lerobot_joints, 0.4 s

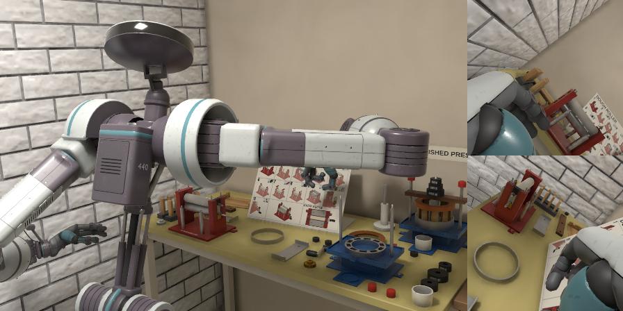R joints 97 73 -83 109 117 -60 -52, 598 -301 199, 1 6 -100, 20 98 6, 16, tips 24 33 133, 26 83 135, 9 54 93. L joints -47 1 44 122 140 -65 -24, 135 370 82, 46 -89 -4, -89 -46 -3, 60, tips 21 -18 153, 30 -98 155, 6 -98 154. Torso joints 515. Base. Camera -933 -864 675, 84 50 -20, 51 -86 -5
{"right_j1.pos": 96.7, "right_j2.pos": 73.1, "right_j3.pos": -83.0, "right_j4.pos": 108.8, "right_j5.pos": 116.8, "right_j6.pos": -59.7, "right_j7.pos": -52.3, "right_grip.pos": 13, "right_thumb_x.pos": 24.2, "right_thumb_y.pos": 32.7, "right_thumb_z.pos": 133.2, "right_index_x.pos": 25.9, "right_index_y.pos": 83.1, "right_index_z.pos": 135.5, "right_middle_x.pos": 8.8, "right_middle_y.pos": 54.3, "right_middle_z.pos": 93.3, "left_j1.pos": -46.9, "left_j2.pos": 1.1, "left_j3.pos": 43.6, "left_j4.pos": 121.6, "left_j5.pos": 140.4, "left_j6.pos": -64.6, "left_j7.pos": -24.1, "left_grip.pos": 50, "left_thumb_x.pos": 21.5, "left_thumb_y.pos": -17.9, "left_thumb_z.pos": 153.4, "left_index_x.pos": 29.7, "left_index_y.pos": -98.3, "left_index_z.pos": 154.8, "left_middle_x.pos": 5.9, "left_middle_y.pos": -98.0, "left_middle_z.pos": 154.5, "t1.pos": 514.9, "forward.pos": 0.0, "left.pos": 0.0, "turn_left.pos": 0.0}

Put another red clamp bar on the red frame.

{"right_j1.pos": 94.0, "right_j2.pos": 75.8, "right_j3.pos": -80.6, "right_j4.pos": 96.3, "right_j5.pos": 124.5, "right_j6.pos": -73.2, "right_j7.pos": -73.5, "right_grip.pos": 14, "right_thumb_x.pos": 24.2, "right_thumb_y.pos": 32.6, "right_thumb_z.pos": 133.1, "right_index_x.pos": 25.5, "right_index_y.pos": 82.7, "right_index_z.pos": 135.1, "right_middle_x.pos": 8.8, "right_middle_y.pos": 54.3, "right_middle_z.pos": 93.4, "left_j1.pos": -46.9, "left_j2.pos": 1.2, "left_j3.pos": 43.5, "left_j4.pos": 121.5, "left_j5.pos": 140.2, "left_j6.pos": -64.7, "left_j7.pos": -24.1, "left_grip.pos": 50, "left_thumb_x.pos": 21.5, "left_thumb_y.pos": -18.2, "left_thumb_z.pos": 153.4, "left_index_x.pos": 29.7, "left_index_y.pos": -98.5, "left_index_z.pos": 154.8, "left_middle_x.pos": 5.9, "left_middle_y.pos": -97.9, "left_middle_z.pos": 154.5, "t1.pos": 516.4, "forward.pos": -0.1, "left.pos": 0.1, "turn_left.pos": 0.0}
